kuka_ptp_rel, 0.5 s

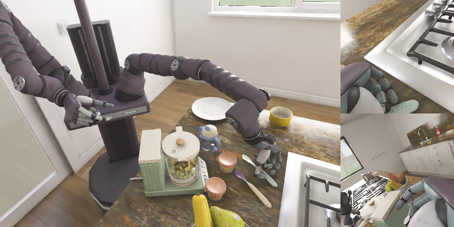R joints -21 8 -12 123 111 27 -72, 531 39 225, 14 90 -41, 99 -11 9, 47, tips 15 -2 140, 15 85 141, 7 35 80, -9 32 70, -22 32 63. L joints 25 64 16 26 124 -64 -80, 810 499 12, 44 -16 -88, 17 -95 25, 14, tips 15 -20 121, 16 -63 123, 7 -35 80, -9 -32 71, -23 -32 63. Torso joints 524. Camera 1159 102 627, -79 19 -59, 28 96 -7

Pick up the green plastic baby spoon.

R: PTP_REL {A1 0.00, A2 0.07, A3 0.00, A4 -0.07, A5 -0.02, A6 0.00, A7 0.04}
R: GRIP(47.1)
L: PTP_REL {A1 0.05, A2 0.84, A3 0.00, A4 -0.53, A5 -0.15, A6 0.35, A7 0.09}
L: GRIP(14.0)
